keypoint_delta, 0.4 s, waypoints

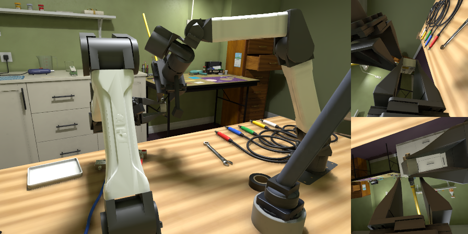R -29 180 738, -32 59 74, -92 -1 -39, 39. L -38 203 712, 84 1 54, 9 99 -15, 27. Camera 363, 1 31 95, 100 -2 0

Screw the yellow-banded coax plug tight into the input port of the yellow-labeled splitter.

R503501502494499499495498496 L500500500499490502501510499
